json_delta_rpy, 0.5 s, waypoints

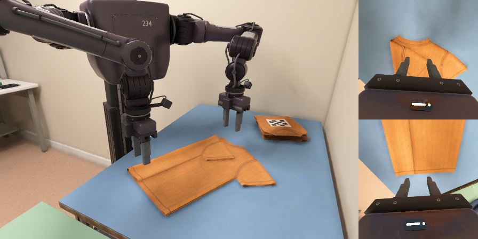R 368 -110 101, 0 0 -100, 100 7 0, 46. L 349 268 100, 0 0 -100, 100 9 0, 46. Base. Camera 887 -313 431, -78 50 -37, 54 84 0

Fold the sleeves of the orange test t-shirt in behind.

{"right": {"position": {"x": 47.7, "y": 4.1, "z": 15.2}, "rotation": {"roll": -0.1, "pitch": 0.5, "yaw": 0.0}}, "left": {"position": {"x": 56.4, "y": -1.7, "z": 15.2}, "rotation": {"roll": 0.0, "pitch": 0.3, "yaw": -0.1}}, "base": {"forward": -0.1, "left": 0.0, "turn_left": 0.0}}
